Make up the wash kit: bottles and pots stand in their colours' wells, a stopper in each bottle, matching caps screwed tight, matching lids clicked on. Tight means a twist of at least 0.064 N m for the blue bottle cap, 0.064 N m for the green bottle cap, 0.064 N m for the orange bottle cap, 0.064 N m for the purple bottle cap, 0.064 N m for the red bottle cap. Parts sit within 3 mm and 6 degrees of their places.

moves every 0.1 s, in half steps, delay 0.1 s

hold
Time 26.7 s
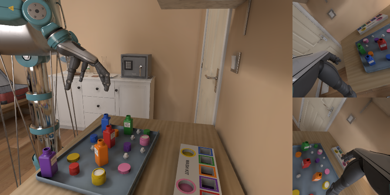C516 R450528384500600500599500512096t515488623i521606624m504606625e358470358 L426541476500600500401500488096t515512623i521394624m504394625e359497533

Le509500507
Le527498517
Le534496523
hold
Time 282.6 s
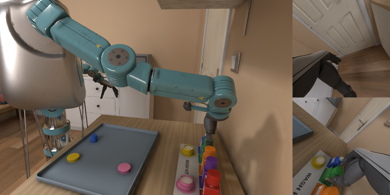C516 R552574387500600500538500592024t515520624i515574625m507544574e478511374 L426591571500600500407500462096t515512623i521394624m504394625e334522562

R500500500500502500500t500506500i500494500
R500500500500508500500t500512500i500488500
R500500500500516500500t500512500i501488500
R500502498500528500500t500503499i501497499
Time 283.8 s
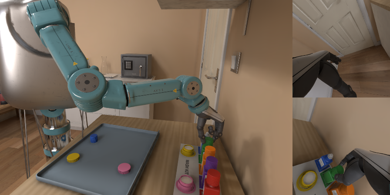C516 R552574387500600500600500500012t514528624i516566625m507544568e458530367 L426591571500600500407500462096t515512623i521394624m504394625e334522562

R502500502500592500500m500500497
R500500502500584500500
R500502502498566502500t505532487i504470487m500500497
R500500502498548502500
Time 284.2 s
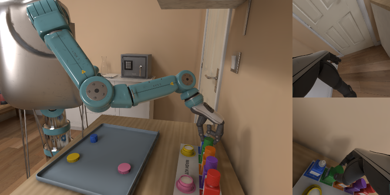C516 R552574387501600501580500441012t515528624i516566625m507544565e462533381 L426591571500600500407500462096t515512623i521394624m504394625e334522562

R500500502500538502500
R500500502500534500500t506532487m500501499
R500500502500534500500
R500502502500536502500
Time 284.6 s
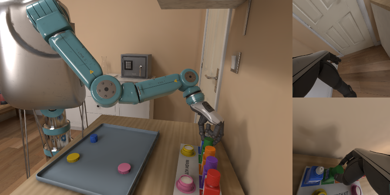C516 R552574387501600500561499421012t514528624i518566625m507544563e466532388 L426591571500600500407500462096t515512623i521394624m504394625e334522562

R500500500500536502500
R500500500500534500500t508531487
R500500500500534500500
R500500502500534500500t510532487
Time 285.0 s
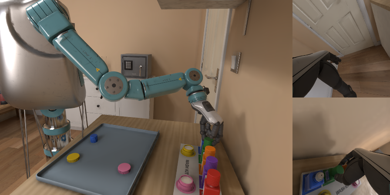C516 R552574387500600500539500408012t513528624i519566625m507545563e471529394 L426591571500600500407500462096t515512623i521394624m504394625e334522562

R500500502500528500500
R500500502500520500500
R500500500500496500500
Rt513531487
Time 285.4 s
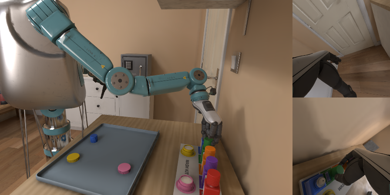C516 R552574387501600500523499403012t512529624i519566625m507545563e473527397 L426591571500600500407500462096t515512623i521394624m504394625e334522562

hold
hold
hold
R500498500t510525492i501474490
R500498500502502502500t503509498i499491498
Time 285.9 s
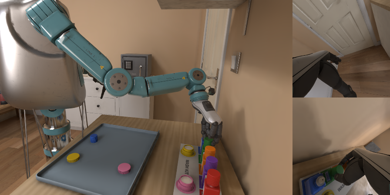C516 R552574387501600500528499404012t513528624i519566625m507545563e473528397 L426591571500600500407500462096t515512623i521394624m504394625e334522562

Rt500499500i499501500
R500498500t499499500
R500496500t501499500i500502500
R500492500500500500500t501498500i500502500
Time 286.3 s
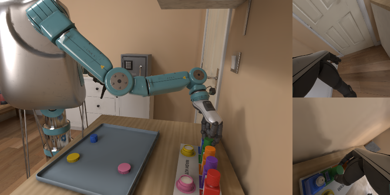C516 R552574387500600500527500404016t512526624i519569626m507545563e473527397 L426591571500600500407500462096t515512623i521394624m504394625e334522562

R498474500500494500500t501493500i500505500m500500502
R494456503500486500500t501488500i498511500m500499506
R469452511500468500500t501491500i497508500
R442460521500448500500i497504500m500500506
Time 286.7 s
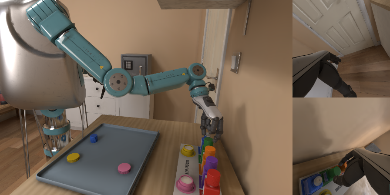C516 R551567388500600500534500406028t514518624i518577626m507544567e470530393 L426591571500600500407500462096t515512623i521394624m504394625e334522562

R425476525500438500500t501499500m500500506
R419492528500436500500
R421506529500434502500i499500499e417528428
R425510527500434502500
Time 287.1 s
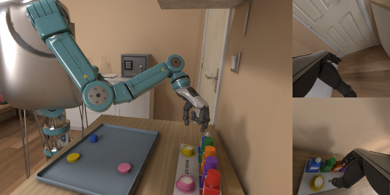C516 R535563393501600500571499430031t515515624i516578626m507544573e452539379 L426591571500600500407500462096t515512623i521394624m504394625e334522562

R427510525500434502500i499500500
R427510525502436502500
R429510525502436500500
R431510526502434500500
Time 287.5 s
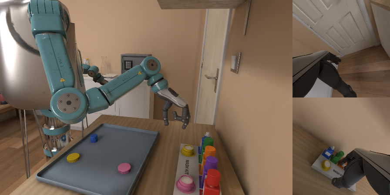C516 R520565398500600500596500471031t515515624i515578626m507544574e437539365 L426591571500600500407500462096t515512623i521394624m504394625e334522562

R433510524500434502500
R433508524500436502500
R433508524502436500500
R436508522502436500500
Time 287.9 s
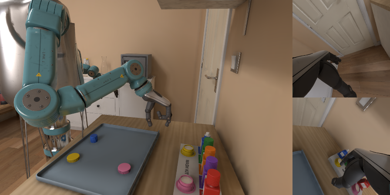C516 R505567403500600499598500518031t515515624i515578626m507544574e425532351 L426591571500600500407500462096t515512623i521394624m504394625e334522562

R436510522502436502500e477440442
R436510522500436502500
R436508522500436500500
R435508524502436500500
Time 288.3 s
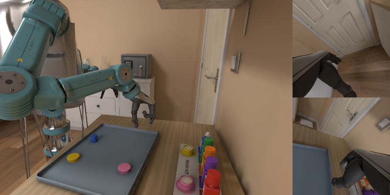C516 R491569408500600499579500562031t515515624i515578626m507544574e422519340 L426591571500600500407500462096t515512623i521394624m504394625e334522562

R435510524502436502500
R435510524500436502500
R433508524500436500500
R433508524500436500500
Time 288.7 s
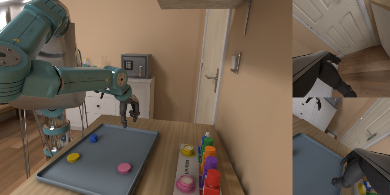C516 R478570413500600500542500591031t515515624i515578626m507544574e428507334 L426591571500600500407500462096t515512623i521394624m504394625e334522562

R431510524500436500500
R431510524500436502500e544478500
R429508525500436502500e533504509
R427510525500434500500e521528516
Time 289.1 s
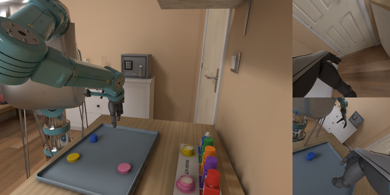C516 R463572418500600500496500600031t515515624i515578626m507544574e437502334 L426591571500600500407500462096t515512623i521394624m504394625e334522562

R425512527502434500500
R425518527502436502500
R429530527500438502500
R437542524500442500500
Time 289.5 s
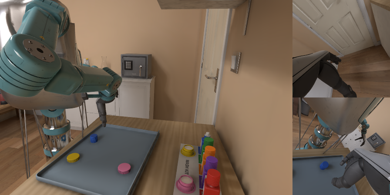C516 R447576424500600500451500587031t515515624i515578626m507544574e438514340 L426591571500600500407500462096t515512623i521394624m504394625e334522562

R458546516500456500500
R479544506500472500500
R494530501500486500500
R500516500
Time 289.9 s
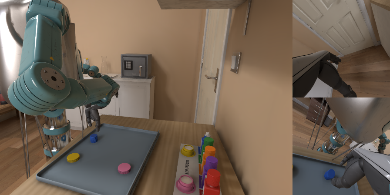C516 R439585426500600500428500569031t515515624i515578626m507544574e438523346 L426591571500600500407500462096t515512623i521394624m504394625e334522562

hold
R500502500
hold
hold
R498518496t500505500i500494500
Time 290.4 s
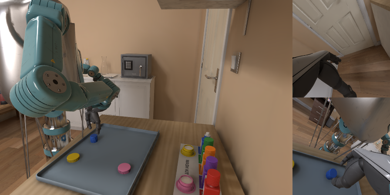C516 R439586426500600500428500569031t515515624i515578626m507544574e438523346 L426591571500600500407500462096t515512623i521394624m504394625e334522562

R499536494
R498540496i500494500
R498532498t500504500i500494500
Rt500504500i500494500
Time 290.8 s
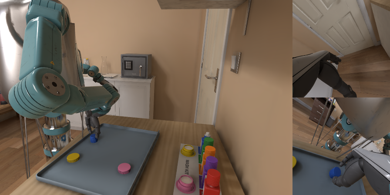C516 R439593426500600500428500569023t515520624i515572626m507544574e436525347 L426591571500600500407500462096t515512623i521394624m504394625e334522562

R500504500t500504500i500494500
Rt500504500i500494500
Rt500504500i500494500
Ri501495499
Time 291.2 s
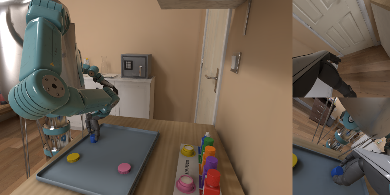C516 R439594425500600500428500569017t515523624i515566626m507544574e436525348 L426591571500600500407500462096t515512623i521394624m504394625e334522562

R502498500t501510498i502489497m500500498
R504480500500504500500t502517495i503483494m500500497
R512458497500508500500t502519495i503483494m500500497
R539444492500518500500t502520495i503481494m500500497
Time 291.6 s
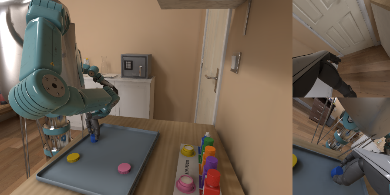C516 R439591426500600500429500570015t515524624i516564625m507544572e437523346 L426591571500600500407500462096t515512623i521394624m504394625e334522562

R572444485500526500500m500500497e520460478
R601452477500534500500m500500497e522462482
R617462473500538500500m500500497
R625470472500542500500
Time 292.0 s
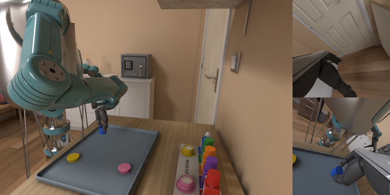C516 R456580422500600500445500584015t515525624i516564626m507544568e442515342 L426591571500600500407500462096t515512623i521394624m504394625e334522562

R627472472500544500500m500500497
R627474472500546500500
R627474472500548500500m500500497
R625474472500548500500
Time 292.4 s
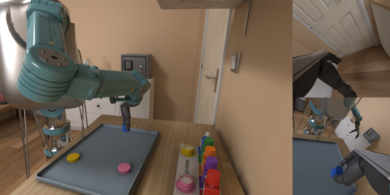C516 R483574416499600500475500597015t515525624i516564626m507544565e446513343 L426591571500600500407500462096t515512623i521394624m504394625e334522562

R625474472498548498500
R627472472498548498500
R627472472498548498500
R627474472500546498500
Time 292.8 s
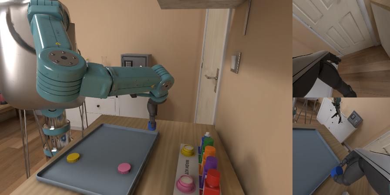C516 R510568410499600500510500599015t515525624i516564626m507544563e454514348 L426591571500600500407500462096t515512623i521394624m504394625e334522562

R625474472500544498500
R625474474498544500500t504520495m500501499
R623476474498542500500
R615482477498536498500
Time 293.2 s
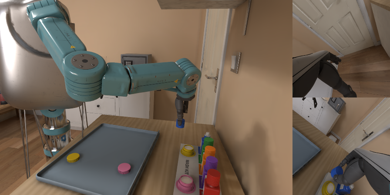C516 R537562405499600501542500591015t515525624i516564626m507545563e465515358 L426591571500600500407500462096t515512623i521394624m504394625e334522562

R598490479498528498500
R568510486498520498500
R537526491498512498500
R515526495
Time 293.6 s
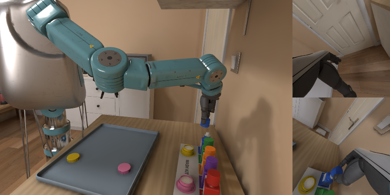C516 R555562401499600501558500581015t516525624i516564626m507545562e474513368 L426591571500600500407500462096t515512623i521394624m504394625e334522562

R504514498498502498500
R500508502
hold
R500502500
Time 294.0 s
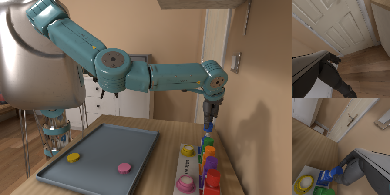C516 R556565401500600500559500580015t516525624i516564626m507545562e474514369 L426591571500600500407500462096t515512623i521394624m504394625e334522562

hold
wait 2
R500502500
R502506502
R502510504
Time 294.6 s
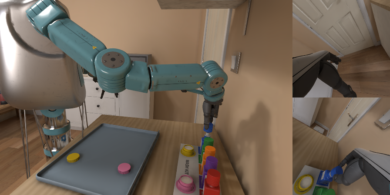C516 R556565401500600500559500580015t516525624i516564626m507545562e474514369 L426591571500600500407500462096t515512623i521394624m504394625e334522562

R502510502
R500510500
R500510500
R500512500
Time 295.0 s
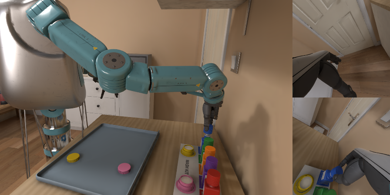C516 R556568401500600500559500580015t516525624i516564626m507545562e474515370 L426591571500600500407500462096t515512623i521394624m504394625e334522562

R500512500
R500510500
R500510500
R500510500
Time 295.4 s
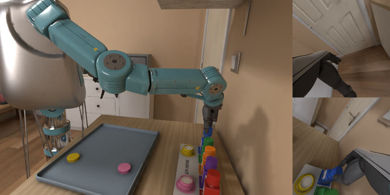C516 R556570401500600500559500580015t516525624i516564626m507545562e474515371 L426591571500600500407500462096t515512623i521394624m504394625e334522562

R500510500
R500500500
Rt501519495
hold
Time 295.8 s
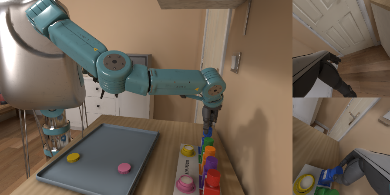C516 R556570401500600500559500580015t516525624i516564626m507545562e474515371 L426591571500600500407500462096t515512623i521394624m504394625e334522562

hold
hold
hold
R500490498
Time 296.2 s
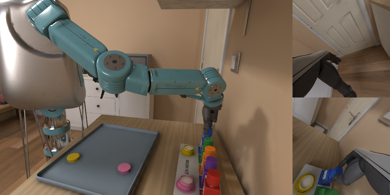C516 R556570401500600500559500580015t516525624i516564626m507545562e474515371 L426591571500600500407500462096t515512623i521394624m504394625e334522562

R500480500
R500476500
R500478500
R500486500
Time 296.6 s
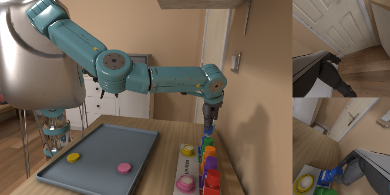C516 R556566401500600500559500580015t516525624i516564626m507545562e474514370 L426591571500600500407500462096t515512623i521394624m504394625e334522562

R500494500
R500498500
hold
hold
R500502500
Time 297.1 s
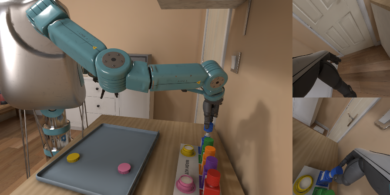C516 R556565401500600500559500580015t516525624i516564626m507545562e474514370 L426591571500600500407500462096t515512623i521394624m504394625e334522562

R500508500
R500512502
R500512500
R500510500
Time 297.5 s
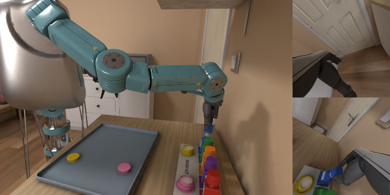C516 R556567401500600500559500580015t516525624i516564626m507545562e474514370 L426591571500600500407500462096t515512623i521394624m504394625e334522562

R500510500
R500510502
R500512500t503519495
R500512500
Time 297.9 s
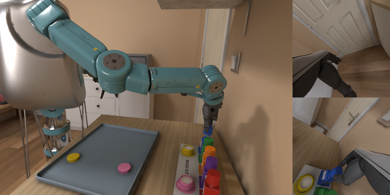C516 R556569401500600500559500580015t516525624i516564626m507545562e474515371 L426591571500600500407500462096t515512623i521394624m504394625e334522562

R500510500
R500510500
R500512500
R500512500
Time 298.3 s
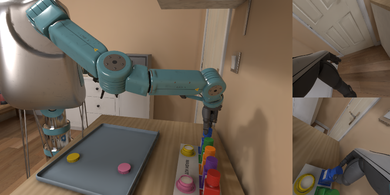C516 R556572401500600500559500580015t516525624i516564626m507545562e474516372 L426591571500600500407500462096t515512623i521394624m504394625e334522562

R500510500
R500508500
R500500500
hold
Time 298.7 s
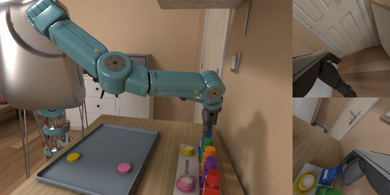C516 R556572401500600500559500580015t516525624i516564626m507545562e474516372 L426591571500600500407500462096t515512623i521394624m504394625e334522562

hold
hold
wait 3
Re499506508
Re498516518
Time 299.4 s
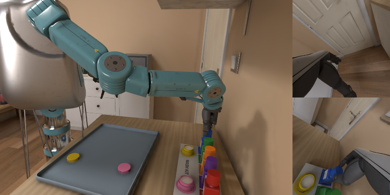C516 R556572401500600500559500580015t516525624i516564626m507545562e474516373 L426591571500600500407500462096t515512623i521394624m504394625e334522562

Re498522524
R500500500498500500500e498522526
Re499520530
Re501516532
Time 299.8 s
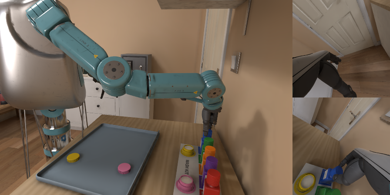C516 R556572401500600500559500581015t516525624i516564626m507545562e474521378 L426591571500600500407500462096t515512623i521394624m504394625e334522562

Re501514532
Re503512532
Re503510530
hold
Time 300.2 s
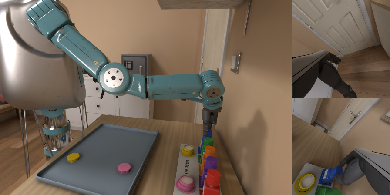C516 R556572401500600500559500580015t516525624i516564626m507545562e474523385 L426591571500600500407500462096t515512623i521394624m504394625e334522562

hold
hold
R500500500500520500500
R500502500500542500500
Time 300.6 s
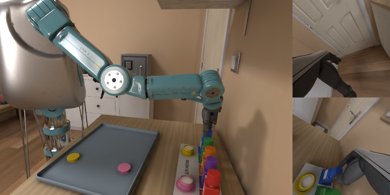C516 R556572401500600500561500580015t516525624i516564626m507545562e473525386 L426591571500600500407500462096t515512623i521394624m504394625e334522562

R500502500500570500500
R500502498500594500500e449558531
R500502498500606500500
R500502498500608500500
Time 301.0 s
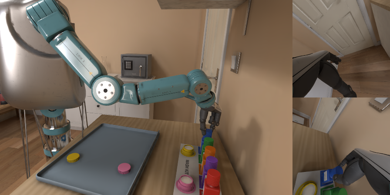C516 R556572401500600500594500535015t516525624i516564626m507545562e463536391 L426591571500600500407500462096t515512623i521394624m504394625e334522562

R500502498500608500500
R498502500498608500500e502502560
R498502502498608500500e522484538
R498502500498608500500e542468528
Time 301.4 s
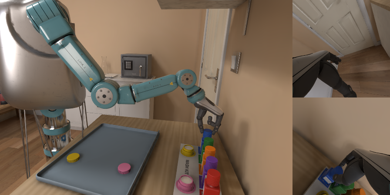C516 R556572400500600500591500459015t516525624i516564626m507545562e463537403 L426591571500600500407500462096t515512623i521394624m504394625e334522562

R498502498500610500500e557450532
R498502498500606500500
R498500500498592502500
R498500502500572502500
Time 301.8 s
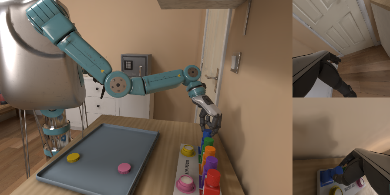C516 R556573400501600500537500407015t516525624i516564626m507545562e476524411 L426591571500600500407500462096t515512623i521394624m504394625e334522562

R500500502500542500500
hold
hold
hold
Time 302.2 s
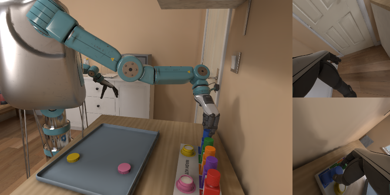C516 R556573400500600500511500401015t516525624i516564626m507545562e480517414 L426591571500600500407500462096t515512623i521394624m504394625e334522562

R500500500500496500500t501510498i501490497
R500500500500492500500t500499500i500499500
R498500500500484500500i500501500
R500502500500472500500t500499500i500501500
